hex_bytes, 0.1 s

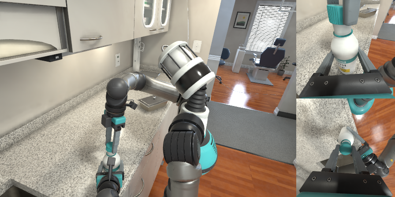R -104 445 490, -10 99 -8, 65 0 -76, 37. L -106 547 501, -12 36 92, 99 -1 14, 64. Camera 635, 3 44 90, 100 -7 0

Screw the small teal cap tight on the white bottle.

7FF80180B7F4881800A8B800800800800800800542
